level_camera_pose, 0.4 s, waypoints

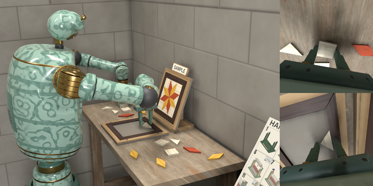R 7 680 1687, 0 100 0, 92 0 39, 41. L -121 695 2040, 1 100 1, 98 -1 18, 48. Base. Camera 1512, -1 30 96, 100 3 0
R502670672500600500592500539041 L470674760501600501598499518048 B500500500

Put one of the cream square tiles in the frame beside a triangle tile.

R504667666500600500592500538062 L472667755501600501598499520039
